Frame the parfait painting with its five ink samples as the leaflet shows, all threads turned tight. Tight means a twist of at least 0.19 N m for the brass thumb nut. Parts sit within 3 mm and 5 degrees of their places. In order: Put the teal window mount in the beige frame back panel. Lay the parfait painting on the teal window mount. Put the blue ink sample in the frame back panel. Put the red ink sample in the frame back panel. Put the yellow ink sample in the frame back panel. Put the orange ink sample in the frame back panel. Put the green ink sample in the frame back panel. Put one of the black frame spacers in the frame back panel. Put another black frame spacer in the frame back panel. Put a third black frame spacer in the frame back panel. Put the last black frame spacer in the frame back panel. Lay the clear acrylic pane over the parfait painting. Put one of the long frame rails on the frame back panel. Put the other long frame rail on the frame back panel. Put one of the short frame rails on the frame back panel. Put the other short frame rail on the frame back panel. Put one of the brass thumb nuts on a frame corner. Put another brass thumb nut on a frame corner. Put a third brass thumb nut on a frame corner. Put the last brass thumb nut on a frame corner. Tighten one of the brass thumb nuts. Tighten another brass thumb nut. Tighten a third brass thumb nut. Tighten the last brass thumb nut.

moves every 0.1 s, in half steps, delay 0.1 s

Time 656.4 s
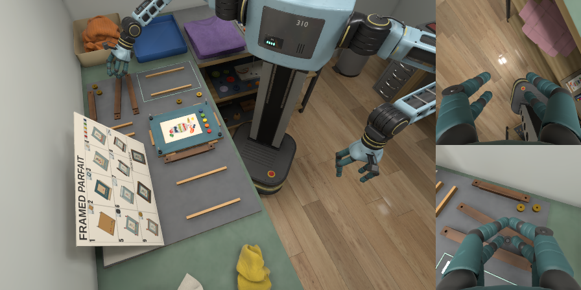C557 R386687465455575451425498566000t519494630i519507630m481513631r481485631e474619527 L606677334495598481404500527056t519536631i519464631m481464631r481536631e675613382

R633498449496388500500
R632498452497390497500
R631498454497390499500
R629500457498390496500e476510484
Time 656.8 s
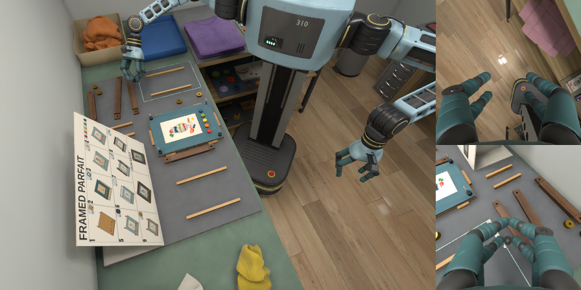C557 R409687456494575434400499509000t519494630i519507630m481513631r481485631e477625528 L606677334495598481404500527056t519536631i519464631m481464631r481536631e675613382

R630500459499390498500e467506479
R630500459499392498500e459502474
R631500461499392498500
R629498461501392497500
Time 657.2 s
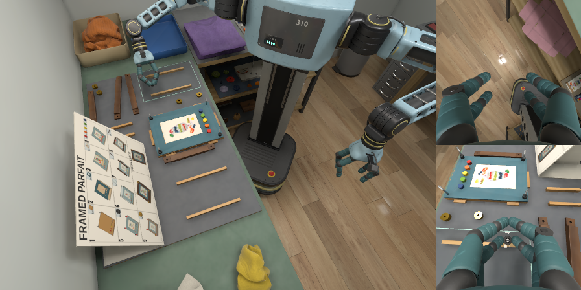C557 R432687450534575443415499448000t519494630i519507630m481513631r481485631e472625525 L606677334495598481404500527056t519536631i519464631m481464631r481536631e675613382

R629498461501390497500
R627500462501390497500
R628500464501392497500
R626500465501392497500e416460412
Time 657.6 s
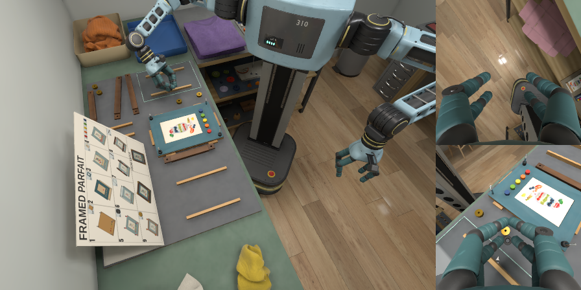C557 R454687444561575474462499407000t519494630i519507630m481513631r481485631e460621516 L606677334495598481404500527056t519536631i519464631m481464631r481536631e675613382

R626502465501394497500e414460393
R624506464501394497500e416464370
R610512467499408498500e431478371
R590518476499424498500e452486379
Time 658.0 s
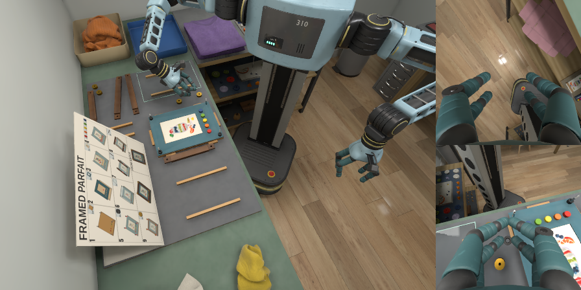C557 R473688439566574511516500401000t519494630i519507630m481513631r481485631e450616502 L606677334495598481404500527056t519536631i519464631m481464631r481536631e675613382

R557516487500452500500e473496420
R531510496e486500456
hold
hold
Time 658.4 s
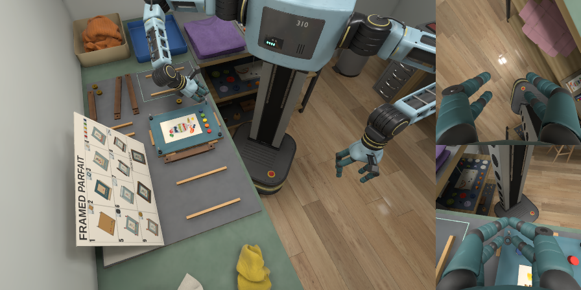C557 R484690436558574533549501413000t519494630i519507630m481513631r481485631e443615486 L606677334495598481404500527056t519536631i519464631m481464631r481536631e675613382

Ri500497499
hold
hold
hold
hold
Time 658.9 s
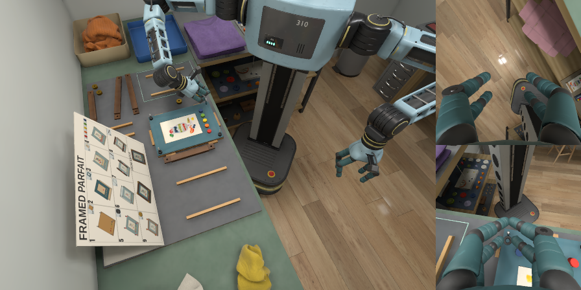C557 R485690436559574533549500413000t519494630i519508631m481513631r481485631e443615486 L606677334495598481404500527056t519536631i519464631m481464631r481536631e675613382

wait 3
R501500502i500496499
hold
hold
R509502507
R519504509i500497498
R522504512
R519504509
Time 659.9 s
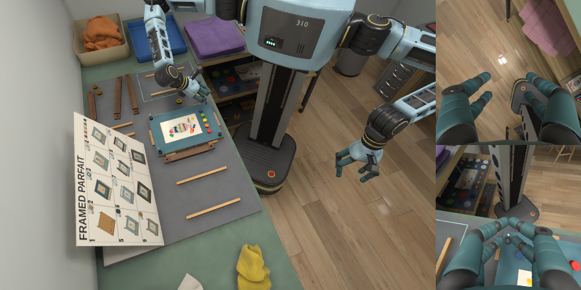C557 R487691437559574533549500413000t519494630i519508630m481513631r481485631e443615486 L606677334495598481404500527056t519536631i519464631m481464631r481536631e675613382

R511506506
R506506504
R503508503
R501512502
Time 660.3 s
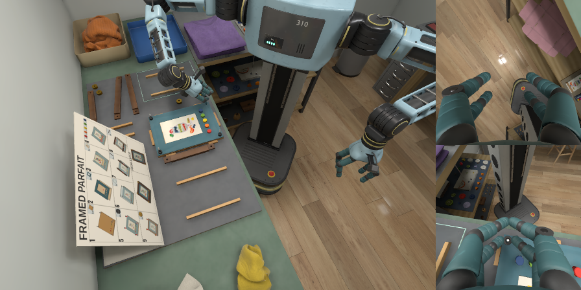C557 R488692438559574533549500413000t519495630i519508630m481513631r481485631e443615486 L606677334495598481404500527056t519536631i519464631m481464631r481536631e675613382

R501522502
R501532502
R501540502
R501542502
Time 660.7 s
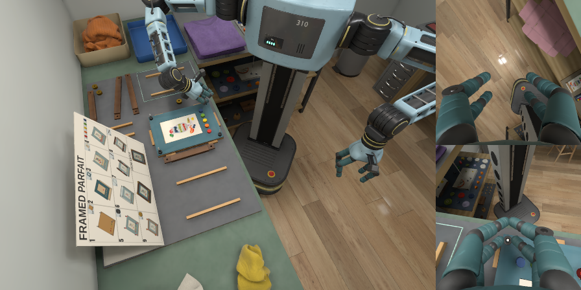C557 R488697438559574533549500413000t519495630i519508630m481513631r481485631e443616484 L606677334495598481404500527056t519536631i519464631m481464631r481536631e675613382

R500532500
R501520502
hold
hold
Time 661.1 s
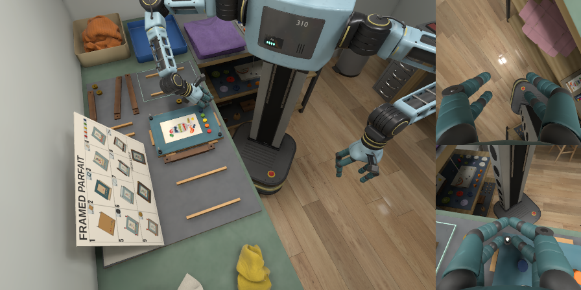C557 R488701438559574533549500413000t519495630i519508630m481513631r481485631e442617481 L606677334495598481404500527056t519536631i519464631m481464631r481536631e675613382

R501500502
hold
hold
Rt500500499i500498499m500495498r500505498
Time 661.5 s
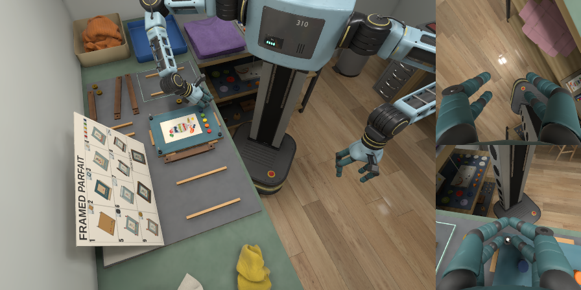C557 R488701438559574533549500413000t519495630i519508630m481513631r481485631e442617481 L606677334495598481404500527056t519536631i519464631m481464631r481536631e675613382

Rt500494500i500504500m500500499r500501499
Rt500488501i500510501m500506500r500497500
Rt500487501i500512501m500507500r500495500
Rm500507500r500495500
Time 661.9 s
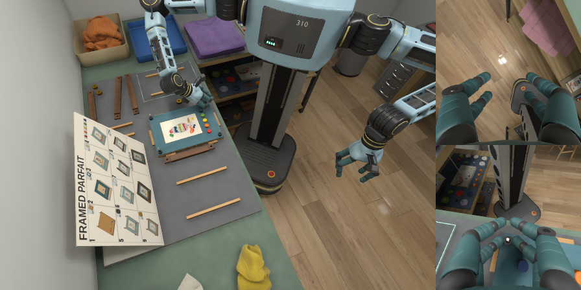C557 R488701438559574533549500413014t519485631i519515631m481517631r481483631e442617481 L606677334495598481404500527056t519536631i519464631m481464631r481536631e675613382

Rm500504500r500497500
hold
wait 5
R501476502t500488500i500512500m500511500r500488500
R498452501t500476500i500524500m500523500r500477500
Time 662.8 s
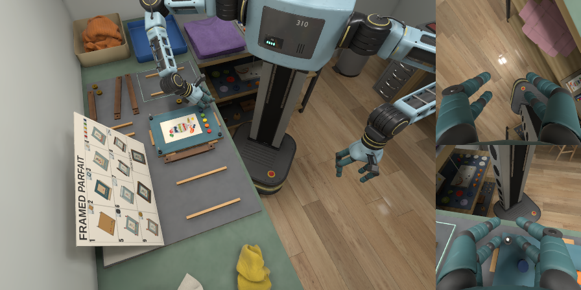C557 R488701438559574533549500413024t519480631i519520631m481521631r481480631e442617482 L606677334495598481404500527056t519536631i519464631m481464631r481536631e675613382

R490434491498506501500t500466500i500534500m500534500r500466500
R476430478497514503500t500466500i500535500m500535500r500466500
R444440449496532510500r500475500
R416452422494548518500t500487499i500517499m500517499r500483499
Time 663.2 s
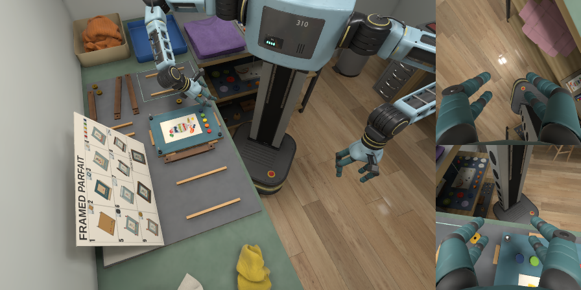C557 R486691436559575529544500410095t519443632i519554632m481554633r481446632e444615488 L606677334495598481404500527056t519536631i519464631m481464631r481536631e675613382

R394470401494560522500t500495499
R387488395494564522500i500504499m500504499
R389508395497564523500t500499500
R397526404498560522500
